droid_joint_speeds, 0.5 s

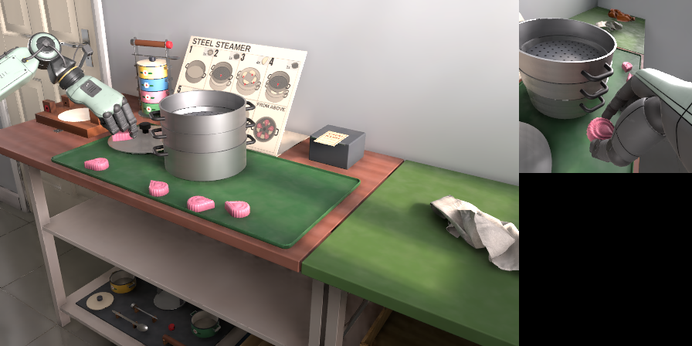R joints 15 -9 122 -36 -88 88, 452 -222 115, 39 -9 -92, -21 -98 0, 22, tips 19 27 148, 20 82 150, 8 53 80, -14 49 72. Torso joints 762. Camera -498 -1016 558, 83 36 -43, 40 -92 1

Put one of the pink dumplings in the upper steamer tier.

[0.38, 0.12, 0.38, 0.60, -0.02, -1.04, 0.95, 0.000, 0.003, 0.000, 0.000, -0.002, 0.000, 0.000, 0.001, -0.005, 0.000, 0.002, -0.007, 0.000]
